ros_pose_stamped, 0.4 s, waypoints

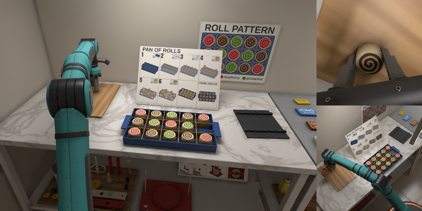R 938 208 39, -1 0 -100, -74 -67 1, 47. Base. Camera -149 -205 599, 85 4 -52, 6 -100 2
pose: {position: {x: 0.9379, y: 0.2078, z: 0.0390}, orientation: {x: 0.914, y: -0.406, z: -0.002, w: 0.002}}
gripper: {position: 0.0470}
base: {forward: 0.0000, left: 0.0000, turn_left: 0.000}

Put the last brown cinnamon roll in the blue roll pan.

pose: {position: {x: 0.9312, y: 0.1960, z: 0.0865}, orientation: {x: 0.914, y: -0.406, z: -0.001, w: -0.001}}
gripper: {position: 0.0437}
base: {forward: 0.0000, left: -0.0001, turn_left: 0.000}
